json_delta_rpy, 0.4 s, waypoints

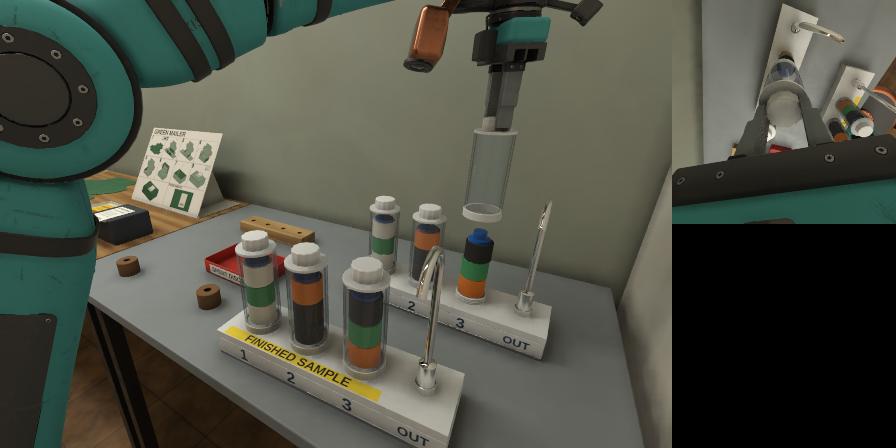R 653 -418 357, 1 0 -100, -92 -39 -1, 36. Camera 83 -430 396, 83 41 -37, 44 -90 -1

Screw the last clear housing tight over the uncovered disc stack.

{"arm": {"position": {"x": -4.3, "y": -2.7, "z": -93.0}, "rotation": {"roll": 0.0, "pitch": 0.5, "yaw": 12.3}, "grip": 0.00}}
